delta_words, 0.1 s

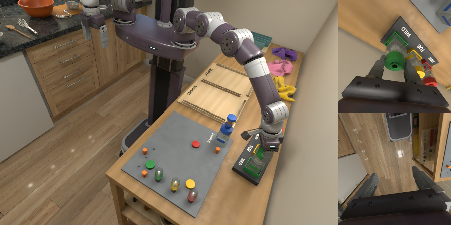R -292 445 898, 0 100 0, 85 0 -52, 94. L 447 634 462, 27 96 -3, 11 0 99, 51. Base. Camera 1641, 7 69 72, 99 -10 0

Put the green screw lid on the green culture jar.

R right 0 L down 9 near 1 tipaway 0 close 5 B500500500
